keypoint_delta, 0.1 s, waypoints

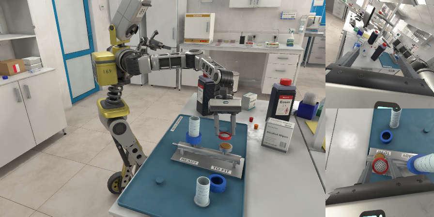R 224 400 683, -3 82 -57, -100 0 5, 45. L 8 207 1516, 69 7 -72, -66 -35 -67, 110. Camera 532, 0 41 91, 100 1 0

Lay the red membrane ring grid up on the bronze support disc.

R500503485495501501507501500 L499500499502500500500500501
